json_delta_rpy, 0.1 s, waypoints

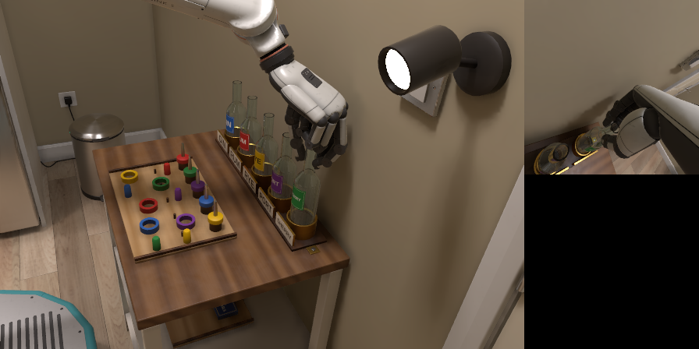R 794 -275 209, -1 -1 -100, 67 -74 1, 16, tips 20 45 177, 34 81 178, 8 83 178, -14 61 79, -31 60 72. Base. Camera 364 -945 690, 36 75 -56, 91 -40 5

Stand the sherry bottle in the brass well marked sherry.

{"arm": {"position": {"x": 0.0, "y": 0.0, "z": -15.0}, "rotation": {"roll": 0.4, "pitch": -0.3, "yaw": 0.5}, "grip": 0.01, "thumb": {"thumb_x": 0.8, "thumb_y": 9.9, "thumb_z": -2.4}, "index": {"index_x": -0.5, "index_y": -6.0, "index_z": -1.8}, "middle": {"middle_x": -0.1, "middle_y": -3.9, "middle_z": -1.6}, "ring": {"ring_x": -0.2, "ring_y": 0.4, "ring_z": -0.5}, "little": {"little_x": 0.6, "little_y": -0.1, "little_z": 0.1}}, "base": {"forward": 0.6, "left": 0.5, "turn_left": 0.0}}
